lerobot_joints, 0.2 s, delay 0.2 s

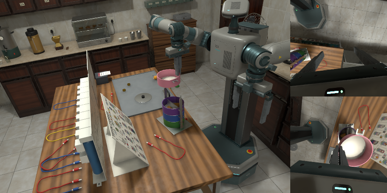R joints 117 11 -91 92 -63 94 -4, 534 35 333, -1 -1 -100, 100 -9 -1, 3. L joints -19 123 22 100 121 -85 21, 506 502 305, 0 0 -100, 0 100 0, 128. Torso joints 689. Base. Camera 1219 963 915, -37 -76 -53, -86 49 -11
{"right_j1.pos": 117.5, "right_j2.pos": 11.4, "right_j3.pos": -90.9, "right_j4.pos": 91.6, "right_j5.pos": -62.7, "right_j6.pos": 94.0, "right_j7.pos": -4.0, "right_grip.pos": 3, "left_j1.pos": -18.7, "left_j2.pos": 123.0, "left_j3.pos": 21.9, "left_j4.pos": 100.4, "left_j5.pos": 120.5, "left_j6.pos": -84.5, "left_j7.pos": 20.7, "left_grip.pos": 100, "t1.pos": 688.6, "forward.pos": 0.0, "left.pos": 0.0, "turn_left.pos": 0.0}

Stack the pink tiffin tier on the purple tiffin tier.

{"right_j1.pos": 112.4, "right_j2.pos": 8.9, "right_j3.pos": -92.8, "right_j4.pos": 94.3, "right_j5.pos": -67.9, "right_j6.pos": 88.9, "right_j7.pos": -6.2, "right_grip.pos": 0, "left_j1.pos": -18.6, "left_j2.pos": 123.0, "left_j3.pos": 21.9, "left_j4.pos": 100.5, "left_j5.pos": 120.6, "left_j6.pos": -84.5, "left_j7.pos": 20.8, "left_grip.pos": 100, "t1.pos": 688.5, "forward.pos": 0.1, "left.pos": -0.2, "turn_left.pos": 0.0}
